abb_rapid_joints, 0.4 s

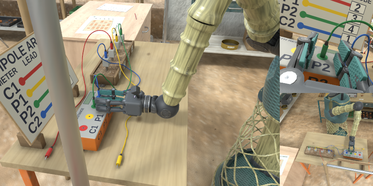R joints 130 -4 -12 123 -133 -76 3, 725 -481 93, 62 -79 0, -79 -62 -2, 45. Torso joints 520. Camera 1107 128 606, -56 -61 -56, -74 68 0
MoveAbsJ [130.2,-4.0,-12.3,123.4,-132.5,-76.0,3.3], vmax, fine, tool0;
g_MoveTo 44.8;
Set_torso [519.6];

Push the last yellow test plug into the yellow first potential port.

MoveAbsJ [142.3,-0.1,-1.1,125.5,-116.3,-66.4,1.7], vmax, fine, tool0;
